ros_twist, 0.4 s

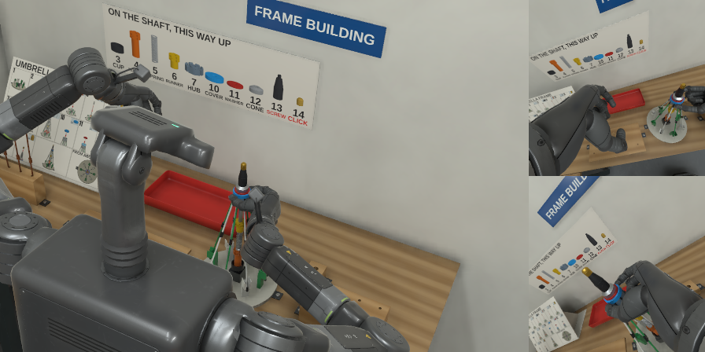R 548 73 279, 41 88 -26, 91 -42 0, 26, tips 16 19 125, 16 74 126, 6 46 63, -10 43 56, -22 42 51. L 478 271 421, 4 -33 -94, -99 -17 1, 29, tips 14 -16 112, 17 -78 113, 6 -43 73, -10 -41 64, -22 -40 58. Base. Camera -572 -457 1247, 74 32 -59, 44 -90 6

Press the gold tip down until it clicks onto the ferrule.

right_twist: {linear: {x: 0.000, y: 0.000, z: 0.000}, angular: {x: 0.00, y: 0.00, z: 0.00}}
right_gripper: {position: 0.035}
right_thumb: {thumb_x: 0.001, thumb_y: -0.016, thumb_z: 0.000}
right_index: {index_x: 0.000, index_y: 0.017, index_z: 0.000}
right_middle: {middle_x: 0.000, middle_y: -0.006, middle_z: 0.019}
right_ring: {ring_x: 0.000, ring_y: -0.004, ring_z: 0.015}
right_little: {little_x: 0.000, little_y: -0.006, little_z: 0.012}
left_twist: {linear: {x: 0.000, y: 0.000, z: 0.000}, angular: {x: 0.00, y: 0.00, z: 0.00}}
left_gripper: {position: 0.036}
left_thumb: {thumb_x: 0.000, thumb_y: 0.000, thumb_z: 0.000}
left_index: {index_x: -0.003, index_y: 0.001, index_z: -0.001}
left_middle: {middle_x: 0.000, middle_y: 0.000, middle_z: 0.000}
left_ring: {ring_x: 0.000, ring_y: 0.000, ring_z: 0.003}
left_little: {little_x: 0.000, little_y: 0.002, little_z: 0.006}
cmd_vel: {linear: {x: 0.000, y: 0.000}, angular: {z: 0.000}}
